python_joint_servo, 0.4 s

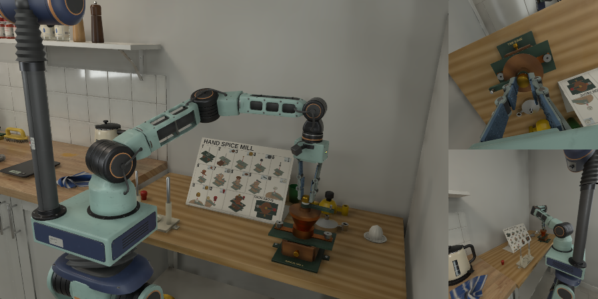R joints 19 69 -83 70 68 91 99, 384 -491 217, 0 0 -100, 12 99 0, 26. Torso joints 440. Base. Camera -758 -688 706, 88 38 -29, 41 -91 3
arm.servo_j([0.331, 1.206, -1.446, 1.222, 1.188, 1.581, 1.730])
arm.gripper.move(0.026)
torso.move(0.440)
base.move(0.000, 0.000, 0.000)

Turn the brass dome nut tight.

arm.servo_j([0.331, 1.207, -1.447, 1.222, 1.190, 1.582, 1.747])
arm.gripper.move(0.036)
